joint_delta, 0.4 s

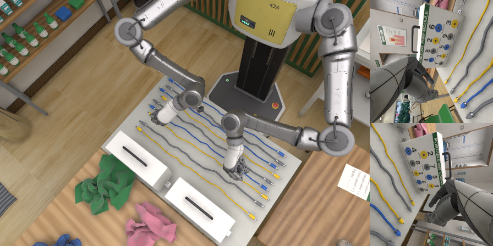R joints 72 41 -98 117 32 -111 84, 592 -200 155, -2 -69 -73, 100 -3 0, 9, tips 16 33 134, 17 68 136, 7 47 81, -11 43 72. L joints 58 45 -84 115 16 -108 64, 615 239 155, 5 70 -71, -100 7 0, 9, tips 16 -33 134, 17 -68 136, 7 -47 80, -11 -43 71. Torso joints 794. Base. Camera 852 227 1252, -25 -26 -93, -56 83 -8

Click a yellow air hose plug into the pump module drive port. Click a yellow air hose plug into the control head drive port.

R502494494498522477517501t500500500i499501499m500500500r500500500 L500500500501500500500501t500500500i500500499m500500499r500500500 B500500500
